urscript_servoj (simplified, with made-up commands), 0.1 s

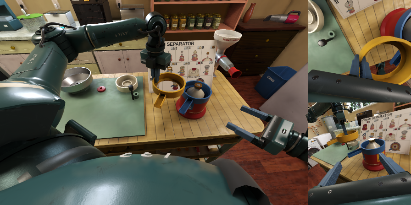R joints 77 65 -102 115 10 20 -121, 443 -93 196, 31 93 -17, 95 -32 0, 99. L joints 92 53 -85 100 -87 96 47, 467 253 210, -1 -1 -100, -2 -100 1, 4. Torso joints 441. Base. Head 31 48. Camera 97 40 527, 58 34 -74, 51 -86 0
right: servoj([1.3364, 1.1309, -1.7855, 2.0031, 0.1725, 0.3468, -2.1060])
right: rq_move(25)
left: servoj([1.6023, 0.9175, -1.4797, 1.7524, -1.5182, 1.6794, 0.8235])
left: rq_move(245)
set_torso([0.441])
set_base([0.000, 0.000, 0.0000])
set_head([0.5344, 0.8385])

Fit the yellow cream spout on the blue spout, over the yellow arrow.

left: servoj([1.6085, 0.8659, -1.4760, 1.7339, -1.5145, 1.6841, 1.0231])
left: rq_move(255)
set_head([0.5328, 0.8383])
